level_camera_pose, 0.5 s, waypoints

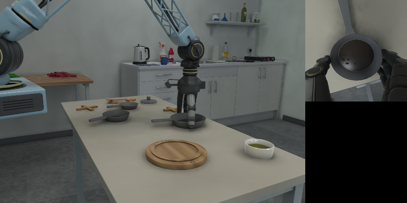R 154 301 1042, 0 100 0, 0 0 100, 146, tips 0 -85 177, 30 77 178, 0 84 179, -30 77 178. Camera 336, 0 22 98, 100 -1 0
R538575511500600500500500600146t500500500i500500500m500500500r500500500

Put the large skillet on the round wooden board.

R538565511500600500500500600131t500525504i500486502m500488503r500487502
